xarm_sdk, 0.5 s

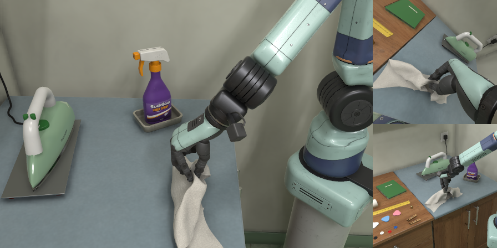R 144 398 89, -3 -3 -100, 72 69 -4, 0, tips 16 37 125, 27 49 125, 9 52 126, -10 43 56, -22 42 51. Camera -288 812 635, 60 -56 -57, -68 -73 0
arm.set_servo_cartesian([144.2, 397.8, 89.3, -177.5, 0.2, 134.0])
arm.set_gripper_position(0)
arm.move_thumb(16.1, 36.9, 125.1)
arm.move_index(26.6, 48.7, 125.2)
arm.move_middle(8.9, 52.1, 126.3)
arm.move_ring(-9.6, 42.8, 55.8)
arm.move_little(-21.7, 41.8, 50.9)

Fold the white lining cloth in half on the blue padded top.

arm.set_servo_cartesian([189.6, 436.3, 67.3, -189.1, 0.1, 133.9])
arm.set_gripper_position(5)
arm.move_thumb(18.0, 66.7, 112.1)
arm.move_index(20.0, 36.6, 119.7)
arm.move_middle(4.7, 38.3, 118.3)
arm.move_ring(-9.7, 43.1, 55.6)
arm.move_little(-21.4, 41.8, 50.9)
